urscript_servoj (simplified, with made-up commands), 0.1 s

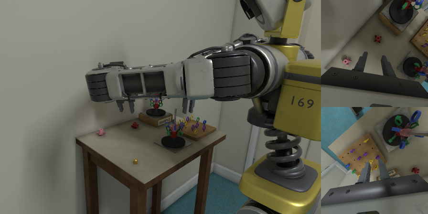R joints 102 36 -113 110 90 -72 -90, 414 -130 121, 5 -1 -100, 29 96 0, 24. L joints 78 29 -82 74 -94 64 -16, 582 87 123, 23 -37 -90, -85 -53 0, 40. Torso joints 421. Base. Camera -187 648 454, 67 -67 -31, -70 -72 5
right: servoj([1.7742, 0.6270, -1.9678, 1.9227, 1.5793, -1.2508, -1.5769])
right: rq_move(200)
left: servoj([1.3590, 0.5102, -1.4345, 1.2904, -1.6356, 1.1130, -0.2706])
left: rq_move(162)
set_torso([0.421])
set_base([0.000, 0.000, 0.0000])

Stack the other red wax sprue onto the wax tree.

right: servoj([1.7457, 0.6638, -1.9646, 1.7700, 1.7236, -1.2488, -1.4263])
left: servoj([1.3397, 0.3081, -1.4438, 1.0643, -1.6632, 1.0519, -0.2831])
set_base([0.000, 0.000, -0.0003])
